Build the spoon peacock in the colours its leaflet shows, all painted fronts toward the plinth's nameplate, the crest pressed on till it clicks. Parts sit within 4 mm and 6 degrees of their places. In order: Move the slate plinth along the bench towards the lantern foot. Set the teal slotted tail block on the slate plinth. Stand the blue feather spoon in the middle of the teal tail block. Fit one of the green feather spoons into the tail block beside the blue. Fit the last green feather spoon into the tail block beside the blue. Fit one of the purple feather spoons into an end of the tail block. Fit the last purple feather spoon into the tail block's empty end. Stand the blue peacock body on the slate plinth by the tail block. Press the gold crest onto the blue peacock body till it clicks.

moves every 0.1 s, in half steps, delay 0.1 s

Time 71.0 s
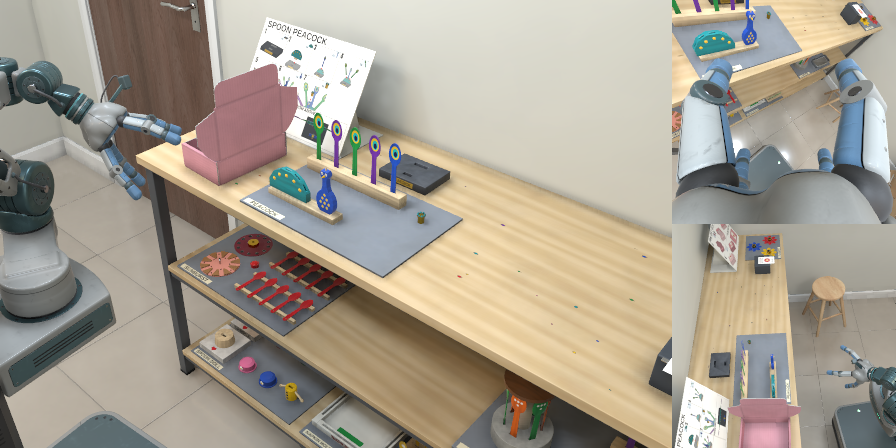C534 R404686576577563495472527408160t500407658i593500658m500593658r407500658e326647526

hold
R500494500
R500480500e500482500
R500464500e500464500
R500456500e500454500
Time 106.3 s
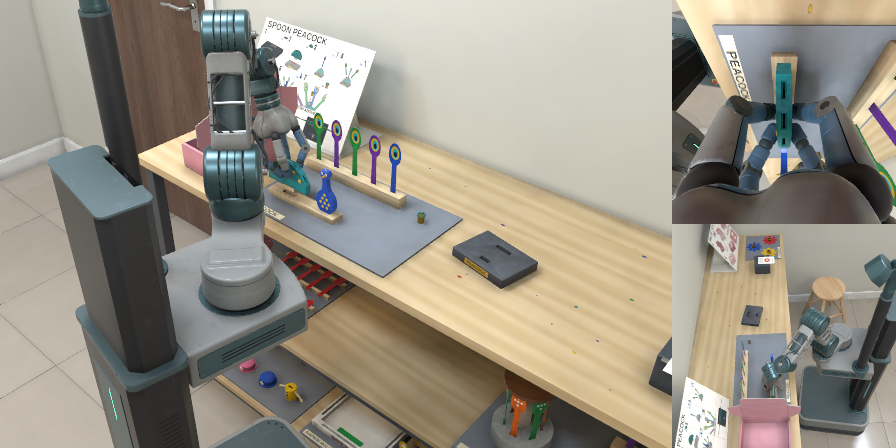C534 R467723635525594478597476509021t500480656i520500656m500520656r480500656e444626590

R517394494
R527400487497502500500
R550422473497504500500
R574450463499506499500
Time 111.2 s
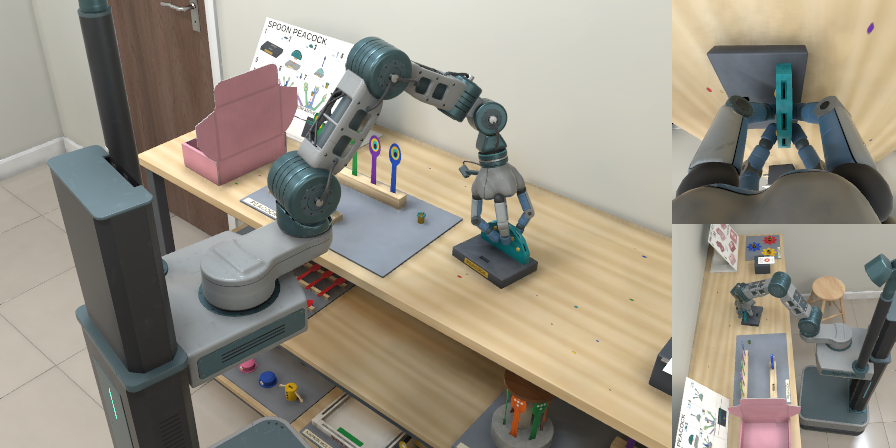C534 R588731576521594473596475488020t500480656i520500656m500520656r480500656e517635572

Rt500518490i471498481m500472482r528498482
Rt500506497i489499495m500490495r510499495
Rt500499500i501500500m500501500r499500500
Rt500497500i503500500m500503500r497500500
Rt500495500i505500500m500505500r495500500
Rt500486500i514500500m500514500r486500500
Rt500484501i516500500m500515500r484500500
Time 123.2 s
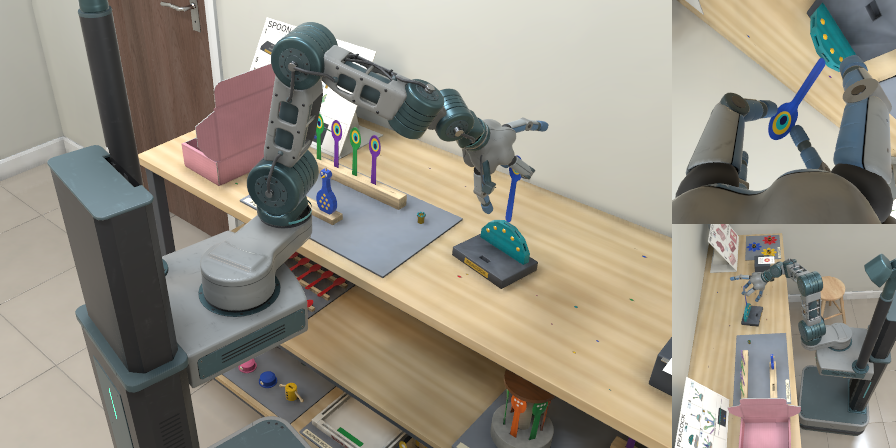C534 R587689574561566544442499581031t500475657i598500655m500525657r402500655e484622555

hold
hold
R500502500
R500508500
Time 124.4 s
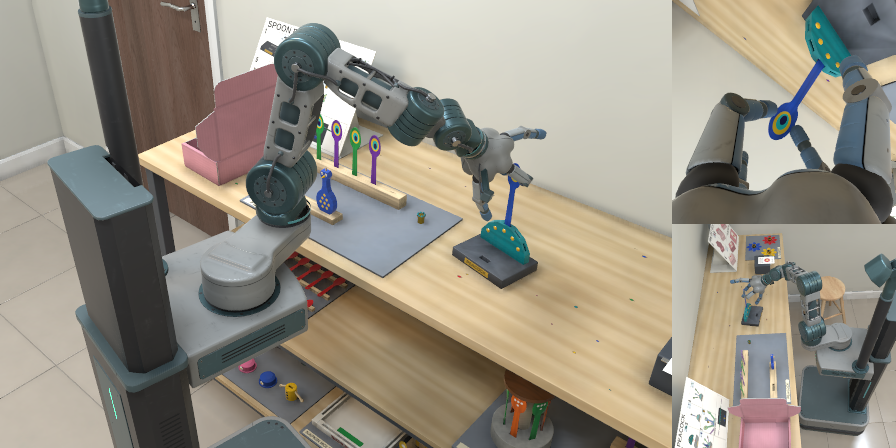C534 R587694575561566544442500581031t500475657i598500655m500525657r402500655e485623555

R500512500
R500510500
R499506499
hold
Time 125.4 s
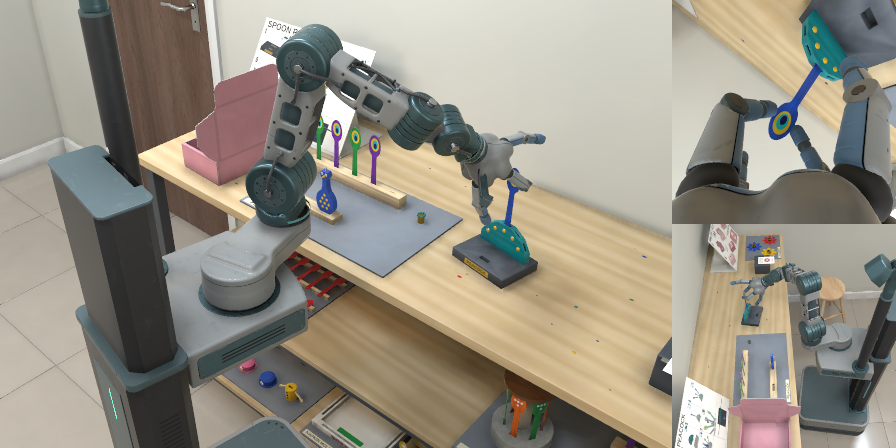C534 R587697575561566544442500581032t500475657i598500655m500525657r402500655e486623555

Rt500495500m500504500
hold
Ri510500495m500503500r490500495
Rt500498500i518500490m500503500r482500490
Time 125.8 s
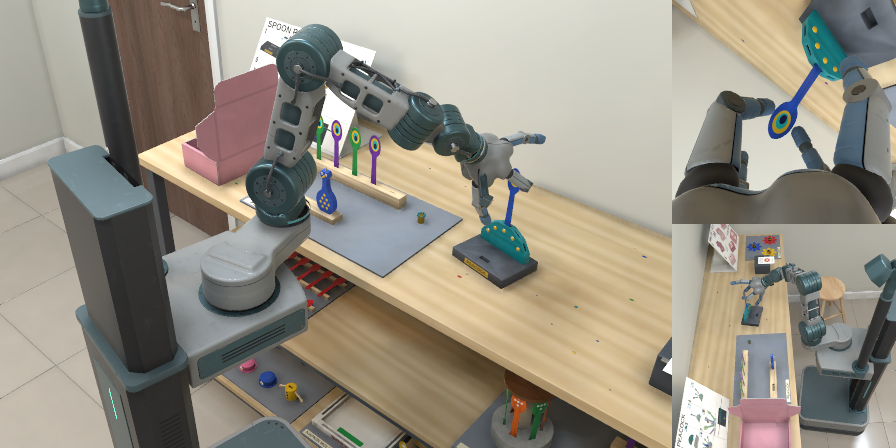C534 R587697575561566544442500581040t500470657i598500655m500529657r402500655e486623555

Ri518500489r482500489
Rt500499501i514500490r486500490
Rt500499501i510500492r490500492
Ri508500494r492500494
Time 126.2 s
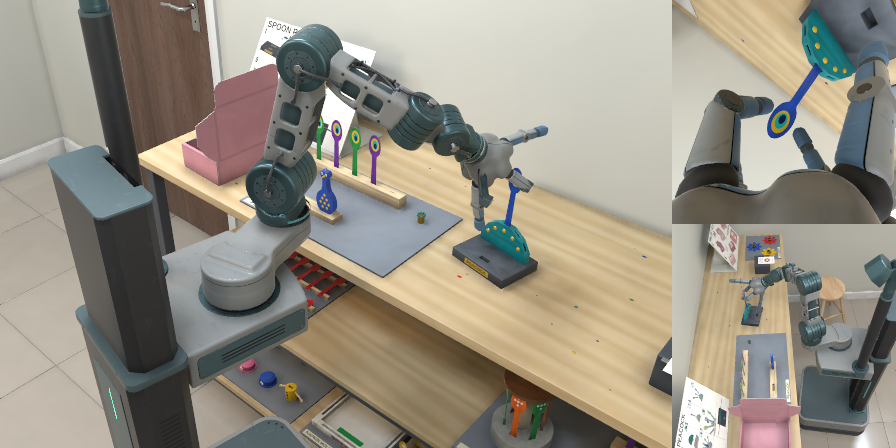C534 R587697575561566544442500581044t500468657i616500645m500532657r384500645e486623555

hold
R499498499
R481480488i501500499r499500499
R457460476t500501500r499500499
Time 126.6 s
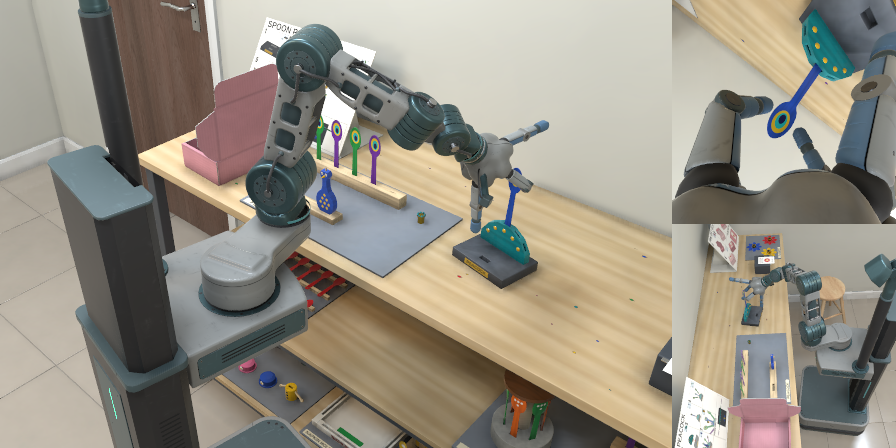C534 R587696575561566544442500581045t500467658i623500639m500532657r377500639e486623555

R435460496499498501500t500504499m500496499r501500500
R422478533499496501500t500501500m500499500r499500499
R417496565500494500500
R417504576500492500500m500501501r499500499
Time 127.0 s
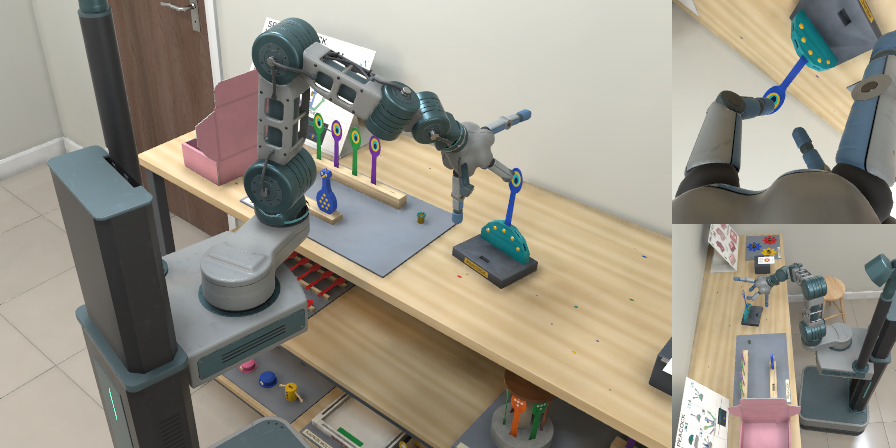C534 R575690575561566544441500581041t500470657i624500639m500530657r377500639e473621559

R422508577499492501500
R424510580499492501500
R423510581500494500500
R423510579500494500500
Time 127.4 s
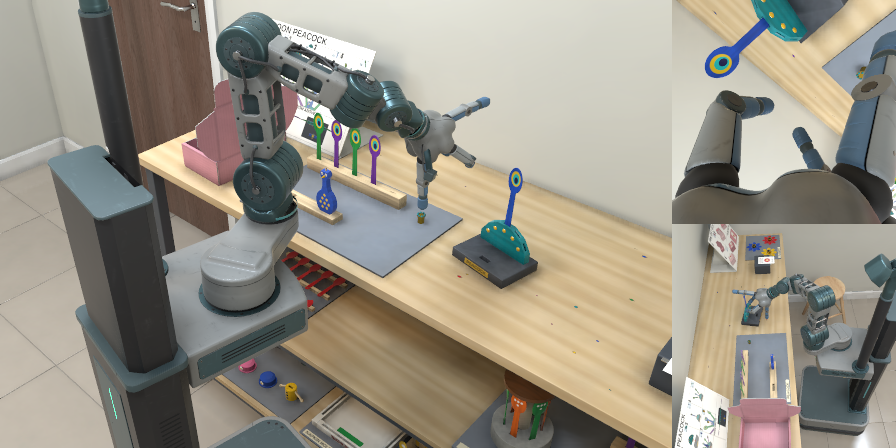C534 R558691591559566547437500578043t500469658i624500639m500531658r376500638e457621565

R423510579500492500500
R423510579499492501500e439496492
R423510579499494501500
R420508579500494500500
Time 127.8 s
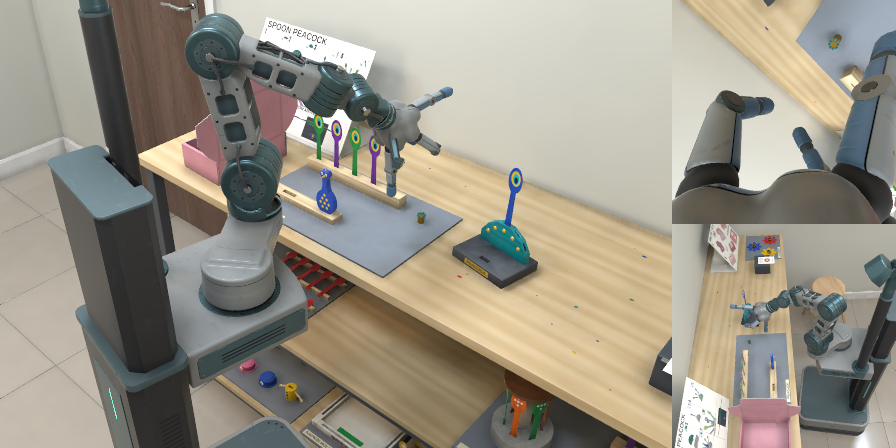C534 R542693608556566550433500574043t500469658i624500639m500531658r376500638e442622566

R423510579500494500500
R423510579500494500500
R423508579500494500500
R423508579500492500500
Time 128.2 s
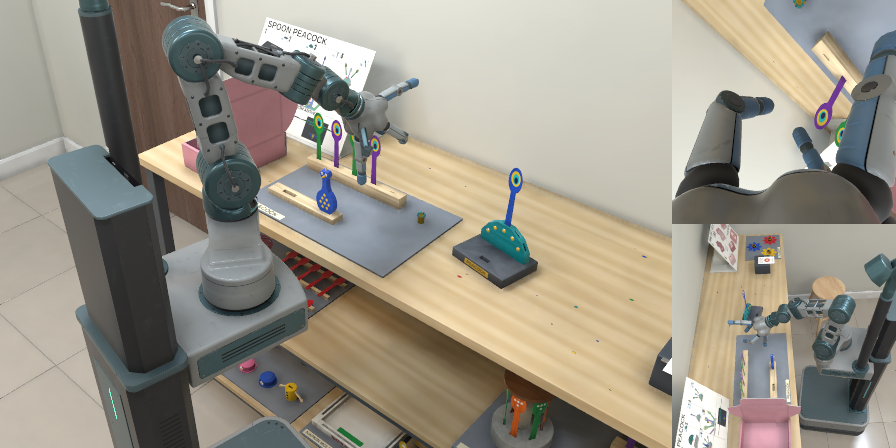C534 R525695625554566553430500571043t500469658i624500639m500531658r376500638e433621561

R427510574500492500500
R431508570500494500500e493498507
R445506555500496500500
R460506539
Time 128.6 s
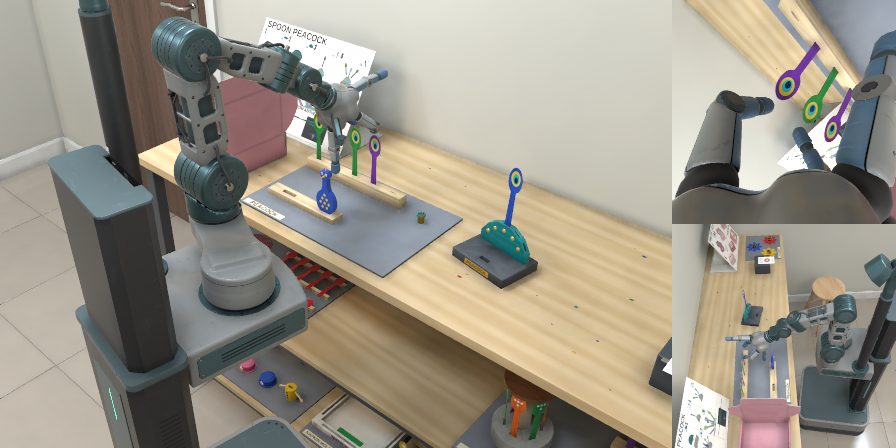C534 R510697641551566555426500568043t500469658i624500639m500531658r376500638e431621560

R482504522500498500500
R495500509
hold
hold
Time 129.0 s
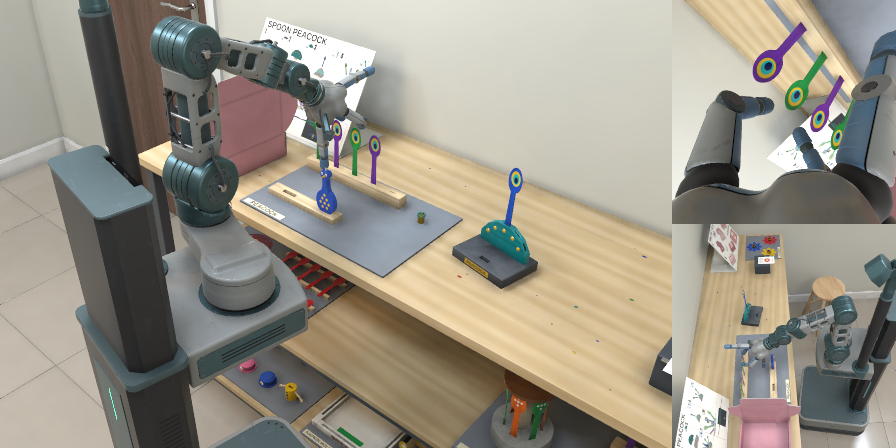C534 R504698647550566556426500567043t500469658i624500639m500531658r376500638e431621561

R504522504
R510542510499500501500
R512548511
R509542508
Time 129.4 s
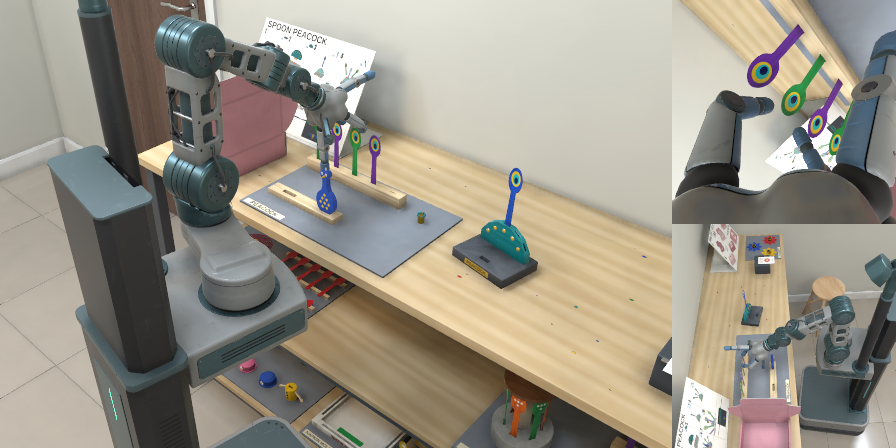C534 R505702648550566556426500567043t500469658i624500639m500531658r376500638e434621564

R504536504
R503530503
R501518501
hold
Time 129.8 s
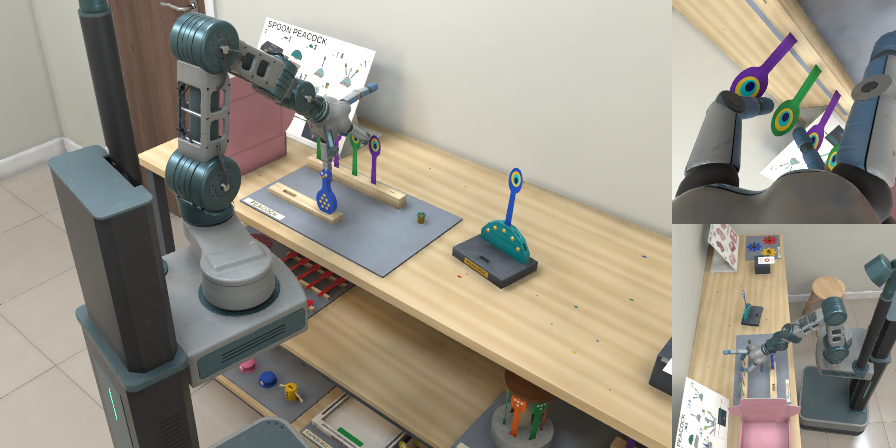C534 R506710649550567555426500567043t500469658i624500639m500531658r376500638e438622570

hold
hold
Rt500506500m500494500
Rt500503499m500498499
Rt500505498i499500501m500493497r503500503
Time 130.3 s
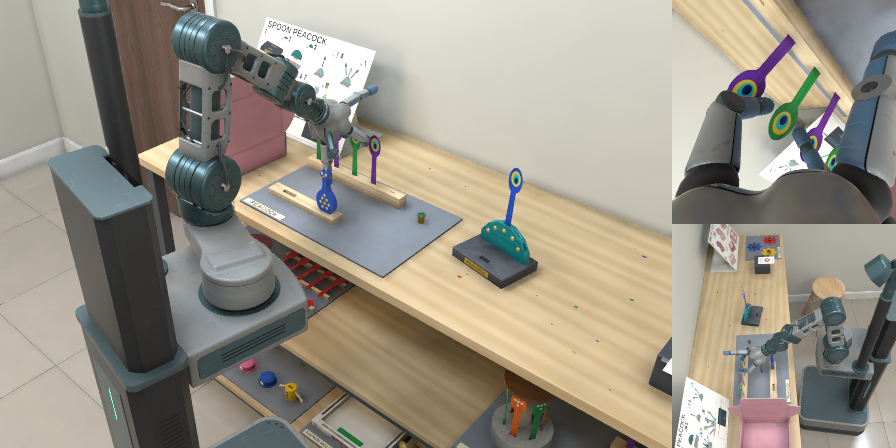C534 R506711649550567556426500567041t500470658i624500639m500530658r376500638e439622570

Rt500505500i500500499m500495500r500500501
Rt500503501m500497501
Rt500499500i501500499m500501500
Rt500501498i498500502m500495497r502500502
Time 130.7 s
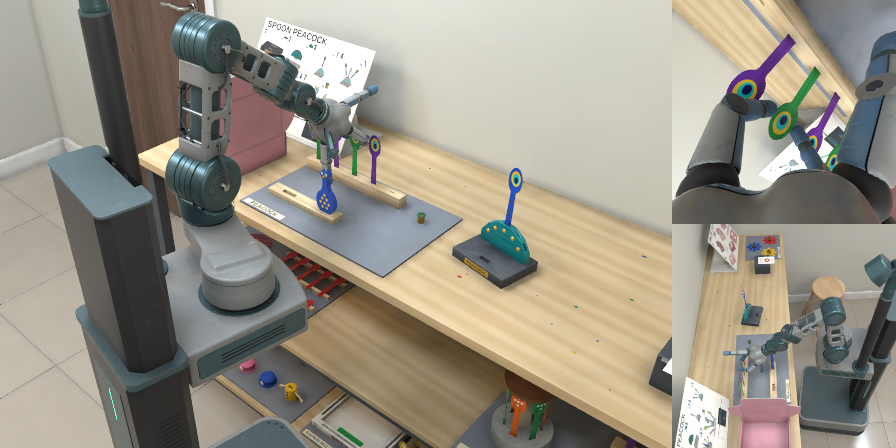C534 R506711649550567556426500567033t500475658i623500639m500526658r377500639e439622570

Rt500503498i496500504m500492496r506500506
Ri493500506m500493497r507500506
Rt500505499i493500505m500493498r508500506
Rt500505498i493500505r507500506
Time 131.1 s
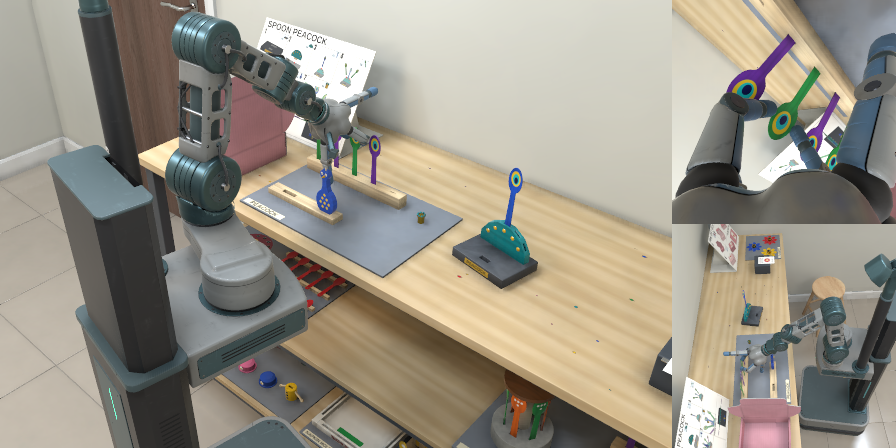C534 R506711649550567556426500567032t500474657i620500641m500525656r381500643e439622570

Ri493500505r507500505
Rt500505498i493500505m500492497r507500505
R500496500i493500505r506500504
R501474501i493500505r505500503
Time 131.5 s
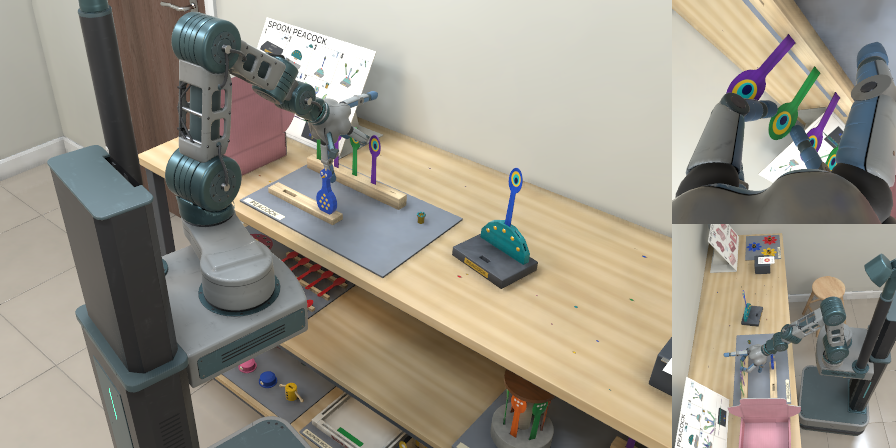C534 R506711649550567556426500567031t500475656i612500647m500525657r389500649e439622570

R503446497i493500504r504500502
R505426483501500501500i492500504r504500502
R512424461503502503500i494500503r504500502
R522448430504504504500i494500503r505500503
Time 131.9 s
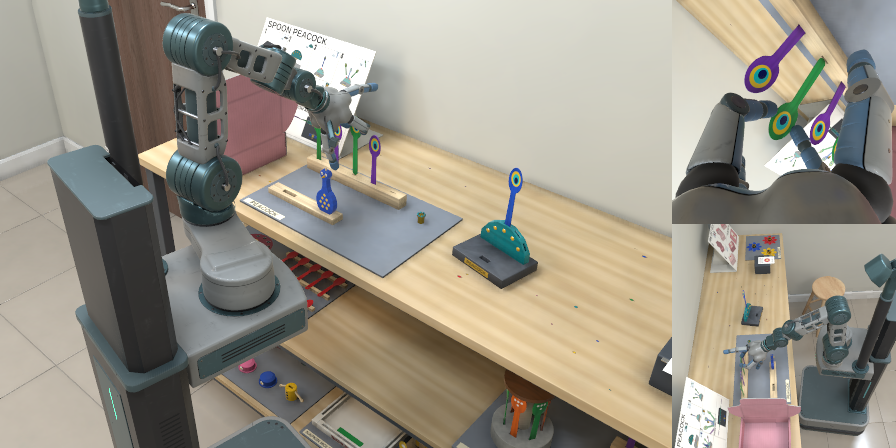C534 R507701648550566556426500567031t500475656i603500653m500525657r395500652e434621564

R530480404506504505500
R534496392507504507500e459508494
R539500391509504508500
R545498394509504508500
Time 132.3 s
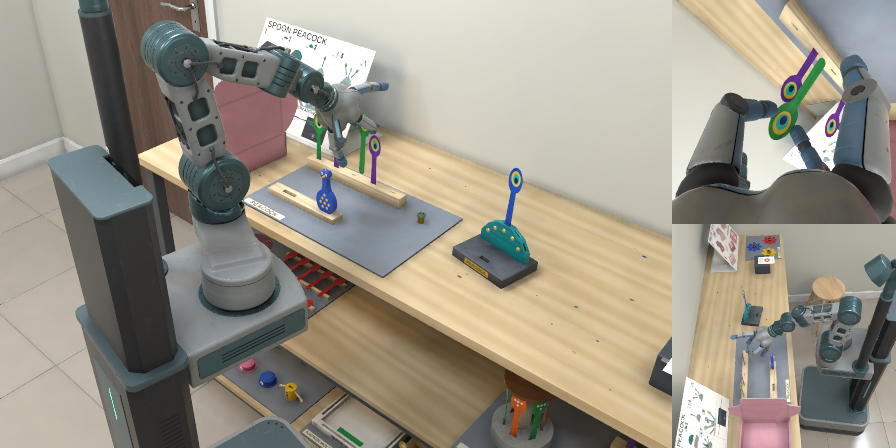C534 R512694630549566557428494569031t500475656i598500655m500525657r399500655e425622557

R557500399509504508500
R564498403509504508500e571494550
R570498406509506508500e598488524
R574498407510506510500
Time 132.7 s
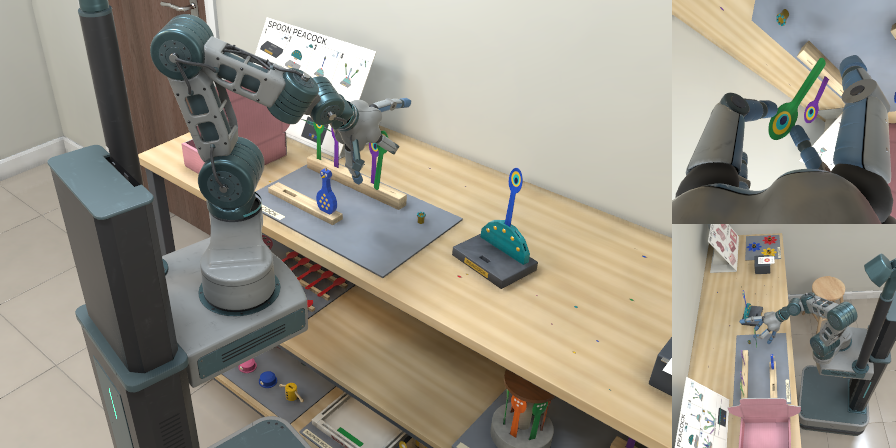C534 R523694609548565560430486570031t500475656i598500656m500525657r400500655e430622568

R578498412510506510500
R577498413509504508500
R574498413510504507500
R577498413510506507500
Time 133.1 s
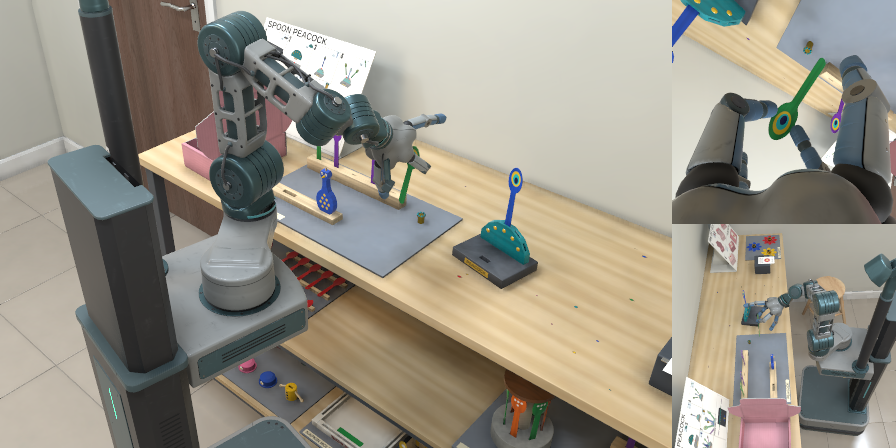C534 R538693590546564562434477572031t500475656i598500656m500525657r400500655e454621565

R578498414510506507500
R577498416510506507500
R578498417510506507500
R584496423510506507500
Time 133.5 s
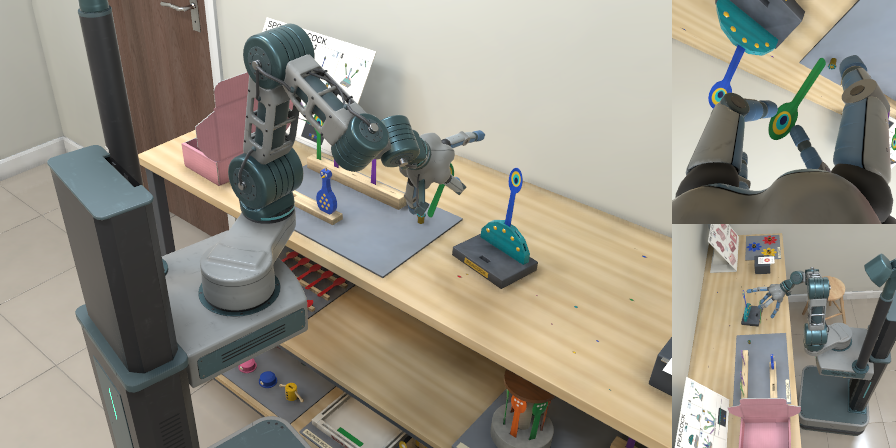C534 R554692572545562565439469572031t500475656i598500656m500525657r400500655e475623553

R589496430510506507500
R596498439509506505500
R599498448509506505500
R603498455509506505500
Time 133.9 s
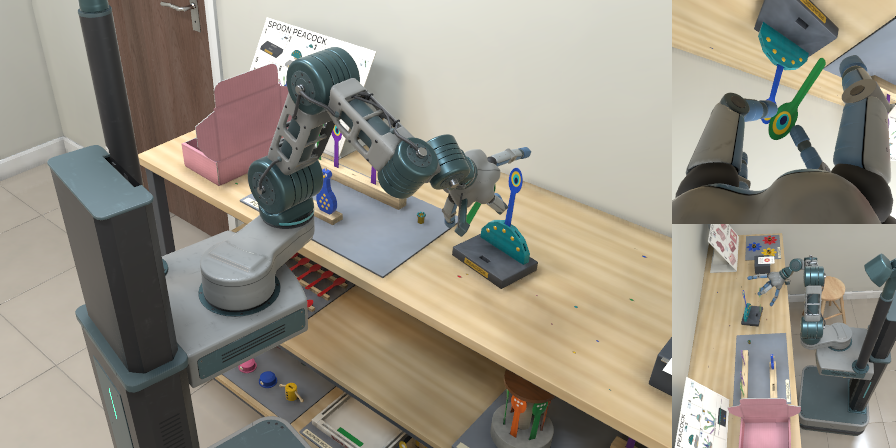C534 R573692557544560567443461572031t500475656i598500656m500525657r400500655e494628538

R602498462509504505500
R593502486507504504500
R578510513
R549516530
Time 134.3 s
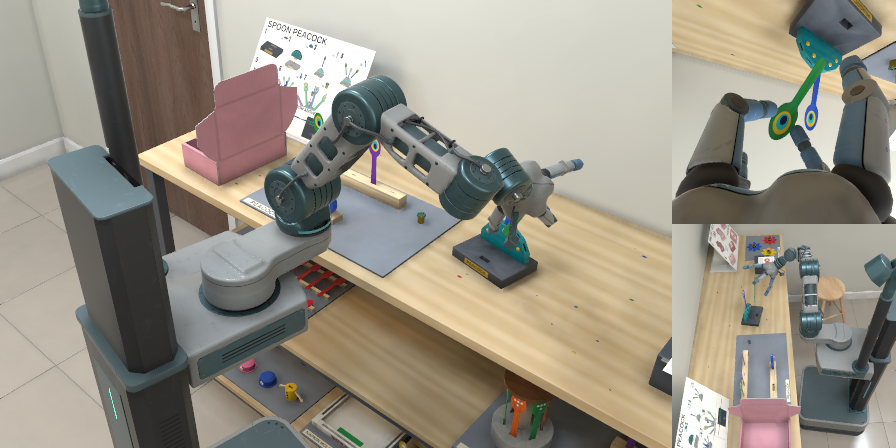C534 R594692549542558569447454571031t500475656i598500656m500525657r400500655e513635525

R525520529501502499500
R509512517
R503504508
hold
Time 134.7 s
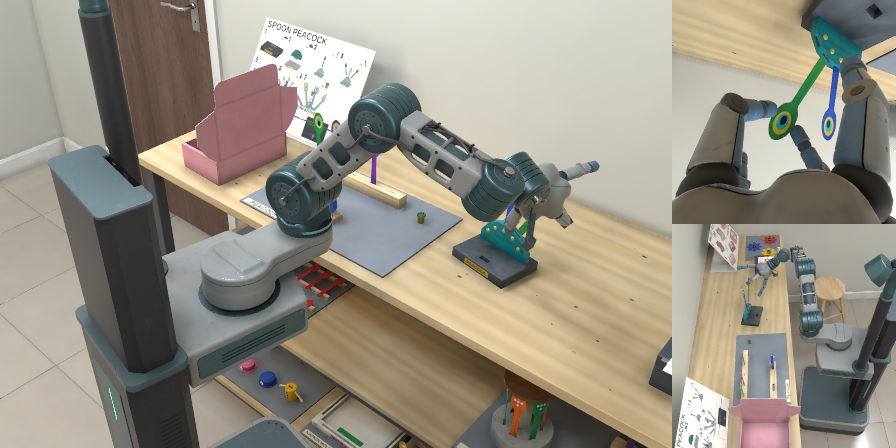C534 R601695554543558570448453571031t500475656i598500656m500525657r400500655e518638526

hold
hold
R499504501
R496508504
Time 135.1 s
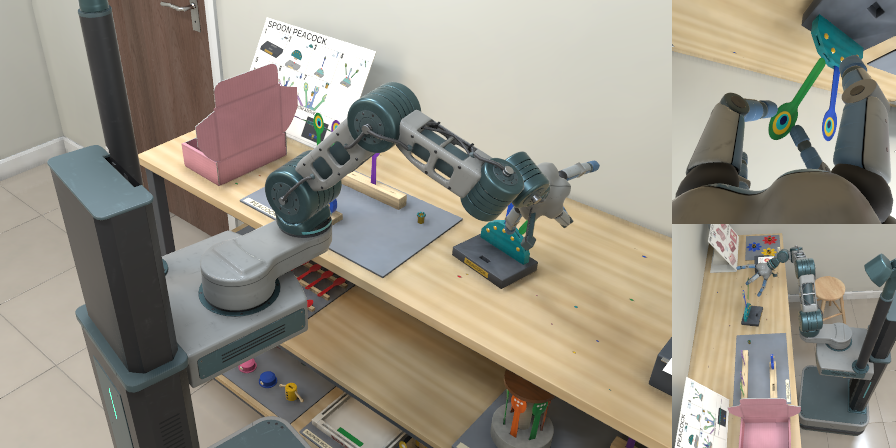C534 R601695555543558569448453571031t500475656i598500656m500525657r400500655e518638526

R496510504
R496510504
R497510506
R497510506
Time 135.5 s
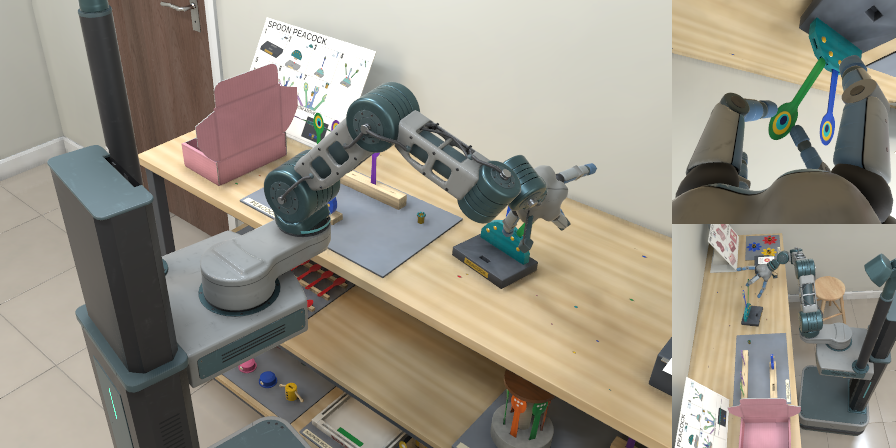C534 R601698555543557569448453571031t500475656i598500656m500525657r400500655e517638527

R497510503500498500500
R497510503501498501500
R497510503
R497510506
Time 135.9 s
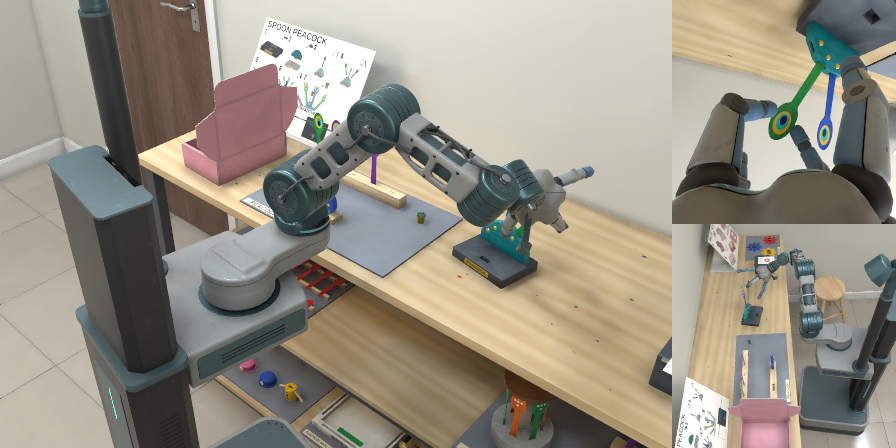C534 R600700556542557570447452571031t500475656i598500656m500525657r400500655e518639527

R496510504
R496508504
R497504503
hold
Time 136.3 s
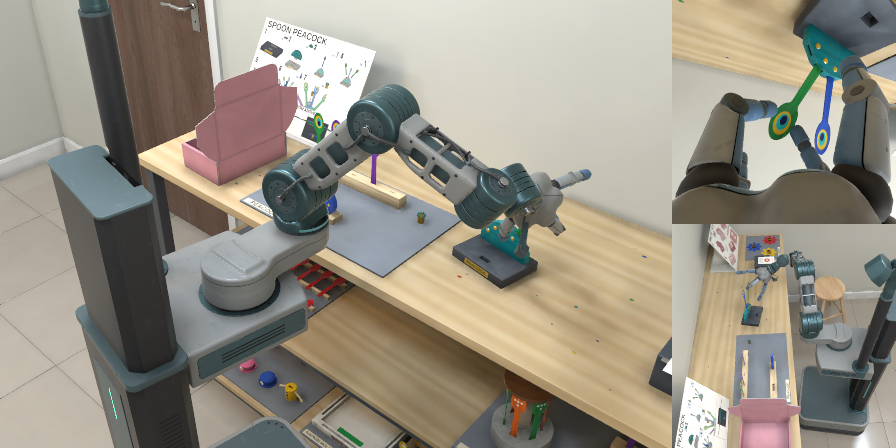C534 R599702557542557570447452570031t500475656i598500656m500525657r400500655e517639528

hold
R503502497
R504504496t500503499m500493497
Rt500501500m500498499
Rt500499500m500501500
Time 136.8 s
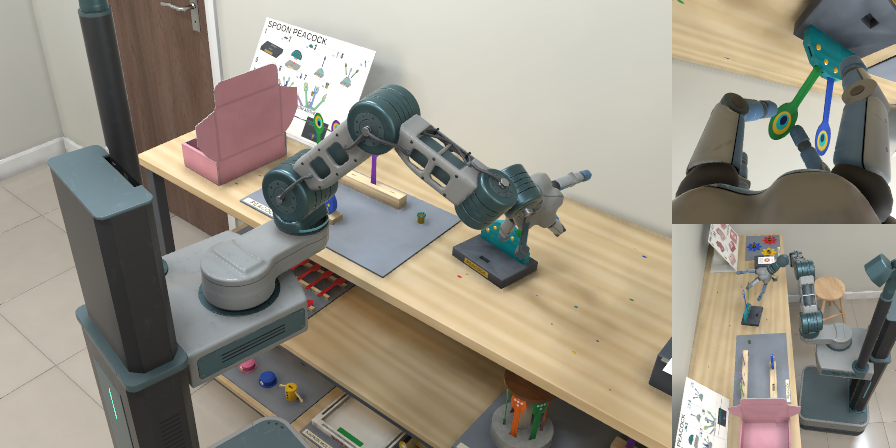C534 R600702557542557570447452571031t500475656i598500656m500525657r400500655e518639527

R500500500t500497500m500504500
Rt500496500m500505500
hold
Rt500497500i512500494m500503500r489500493
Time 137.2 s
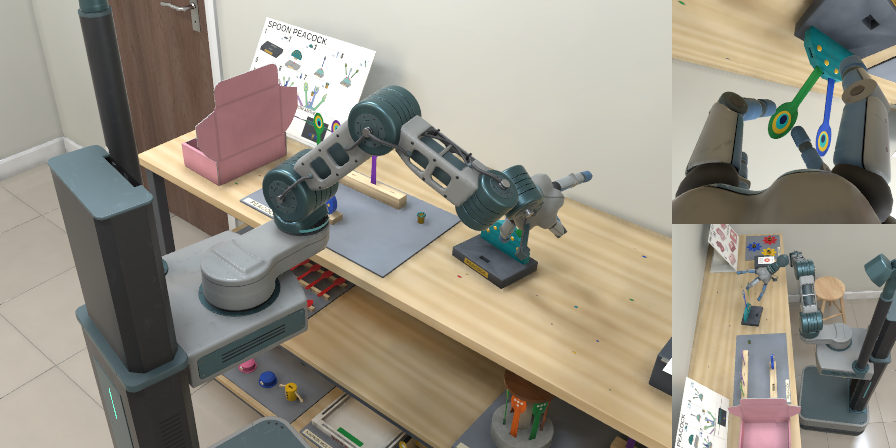C534 R600702557542557570447452571037t500472657i598500656m500528657r400500655e518640527

Rt500498500i518500490m500502500r483500489
Rt500498500i521500487r482500488
Ri515500488m500501501r487500490
Ri510500492r491500493
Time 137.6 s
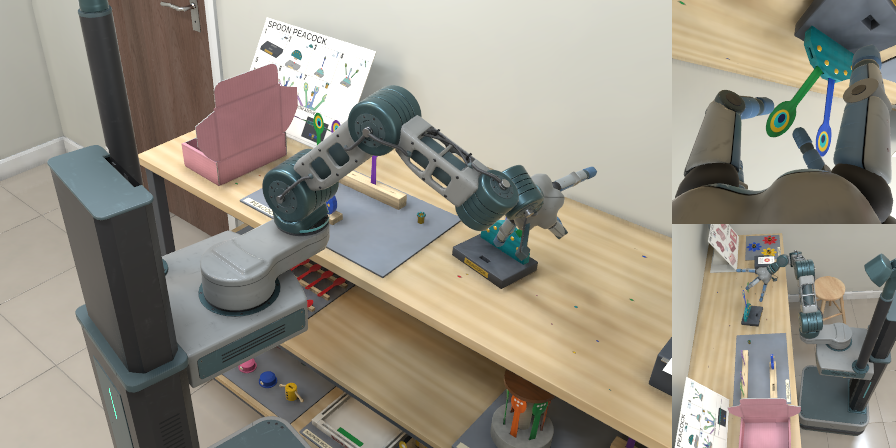C534 R600702557542557570447453571044t500469657i613500647m500531657r386500646e518640527

Ri506500495r494500495
hold
R496496496i502500498
R482478475
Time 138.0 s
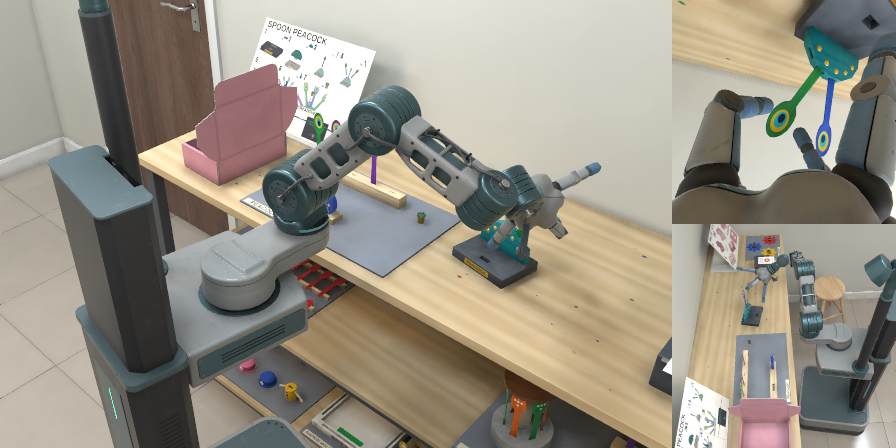C534 R600702557542557570447453571045t500468657i623500639m500532658r377500639e518640527

R465458459t500499500m500498499r499500499
R443448485497498497500t500501501m500499500
R429452529494496495500
R424458566491496495500
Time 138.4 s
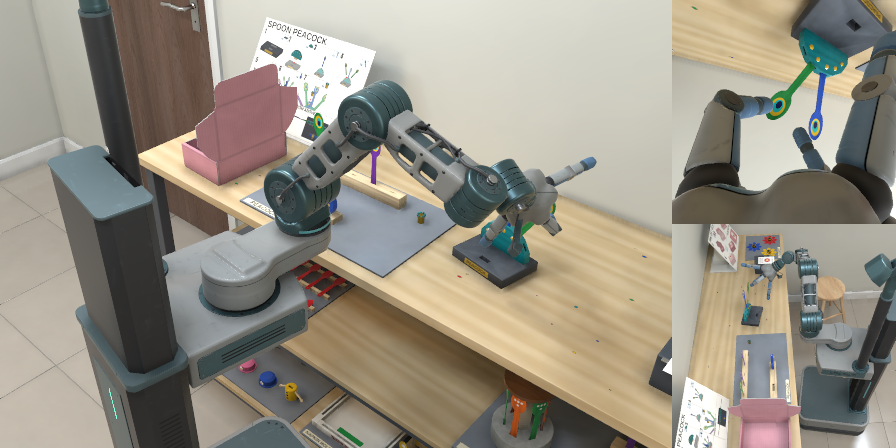C534 R593695551543557570447453571044t500468657i624500638m500531657r376500638e512635527

R424462574493496496500
R424468577493496496500
R424474580494494495500
R424480583493494493500
